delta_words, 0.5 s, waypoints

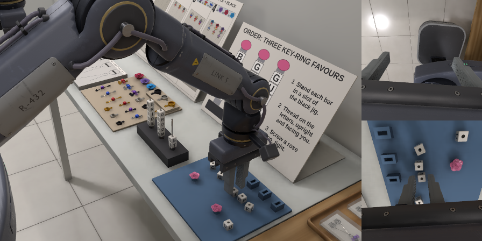R 113 580 625, 0 100 0, -84 0 -55, 20. L -341 385 802, 0 100 0, 42 0 -91, 110. Base. Camera 615, 0 56 83, 100 0 0

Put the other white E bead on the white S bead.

R down 12 tipaway 0 close 13 L right 0
